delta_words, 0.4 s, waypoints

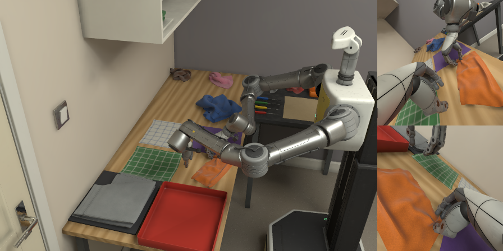R 138 1179 1599, 3 100 -1, -99 3 16, 19, tips 15 31 134, 25 67 135, 6 66 135, -11 65 131. L -2 1098 1449, 2 100 9, -18 9 -98, 39, tips 14 -23 134, 25 -78 135, 6 -78 135, -11 -79 131. Base. Camera 1195, 0 53 85, 100 0 0

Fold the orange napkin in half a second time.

R down 4 tipaway 0 close 7t500499500i500492500m500492500r500492500 L down 1 away 1 tipaway 0 close 1t500499500i500500500m500500500r500500500 B500499500
